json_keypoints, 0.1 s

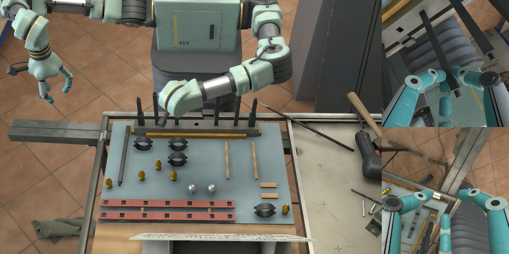R 376 -424 245, 0 0 -100, -99 10 0, 46, tips 0 -31 147, 27 16 147, -26 15 147. L 341 -51 216, -73 -4 -68, 4 -100 1, 4, tips 0 19 146, 5 -3 145, -5 -3 145. Base. Camera 1276 20 1186, -64 -2 -77, -4 100 0
{"right": {"points": [376.6, -424.4, 365.3, 409.2, -427.5, 245.2, 343.7, -420.7, 245.3], "thumb": [0.0, -31.3, 146.7], "index": [26.8, 15.6, 146.8], "middle": [-26.5, 15.2, 146.6]}, "left": {"points": [429.5, -46.2, 297.6, 341.9, -63.0, 216.4, 340.9, -38.6, 216.1], "thumb": [0.0, 18.7, 145.8], "index": [4.9, -3.5, 145.1], "middle": [-4.9, -3.4, 145.2]}, "base": [0.0, 0.0, 0.000]}

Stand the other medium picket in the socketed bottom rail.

{"right": {"points": [376.5, -424.5, 365.4, 409.1, -427.5, 245.3, 343.5, -420.9, 245.5], "thumb": [0.0, -32.1, 146.8], "index": [26.4, 15.9, 146.9], "middle": [-26.4, 16.0, 146.9]}, "left": {"points": [429.6, -46.2, 295.9, 342.0, -62.7, 214.7, 341.0, -38.8, 214.4], "thumb": [0.0, 20.3, 145.9], "index": [6.5, -4.0, 145.1], "middle": [-6.4, -3.9, 145.3]}, "base": [0.0, -0.1, 0.000]}
